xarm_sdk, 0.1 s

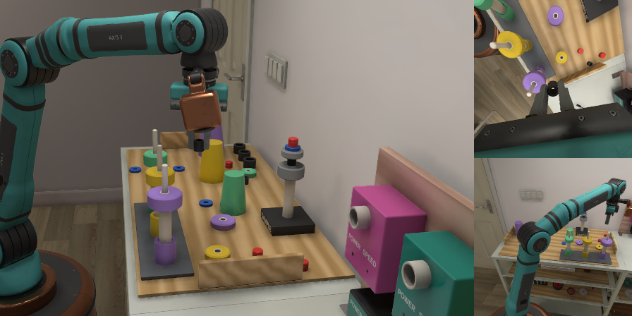R 765 -190 1101, 0 1 -100, 95 31 0, 20. Base. Camera 1162 -1150 1436, -29 90 -33, 95 32 4
arm.set_servo_cartesian([764.9, -189.7, 1100.8, 179.8, -0.3, 108.2])
arm.set_gripper_position(153)
base.move(0.0, 0.0, 0.0)

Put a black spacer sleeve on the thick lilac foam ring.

arm.set_servo_cartesian([717.8, -226.8, 1092.8, 180.0, 0.0, 108.2])
arm.set_gripper_position(108)
base.move(-0.1, 0.2, 0.0)
